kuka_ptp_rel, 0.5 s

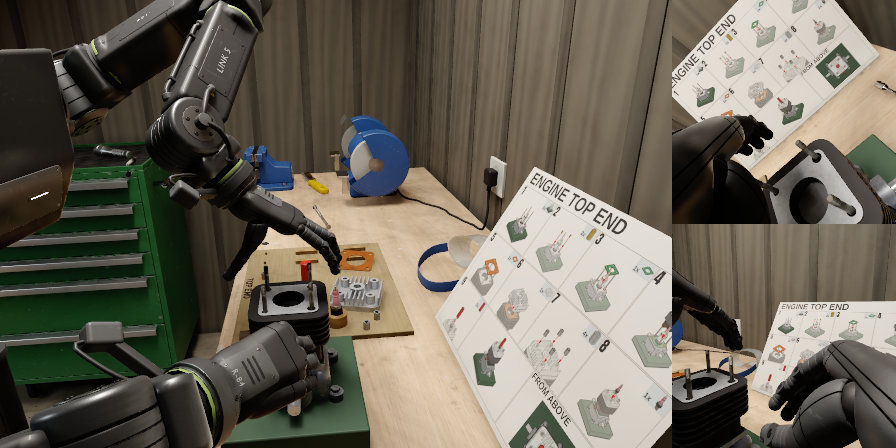R joints 35 55 -47 106 118 -35 -15, 481 -99 175, -18 76 -63, 79 49 36, 11, tips 13 27 105, 18 51 105, 3 51 105, -10 52 102, -23 53 92. L joints 122 15 -126 123 68 -70 126, 455 41 191, 0 0 -100, -96 -26 0, 81, tips 13 26 94, 17 -104 94, 3 -105 96, -10 -105 92, -24 -101 75. Torso joints 812. Base. Camera 625 -479 462, -18 92 -35, 98 18 -4

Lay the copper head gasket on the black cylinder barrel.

R: PTP_REL {A1 0.17, A2 0.01, A3 -0.04, A4 0.01, A5 -0.05, A6 -0.04, A7 0.20}
L: PTP_REL {A1 2.07, A2 0.88, A3 1.18, A4 -0.07, A5 2.67, A6 -0.20, A7 -2.24}
SET_torso({t1 -1.1})
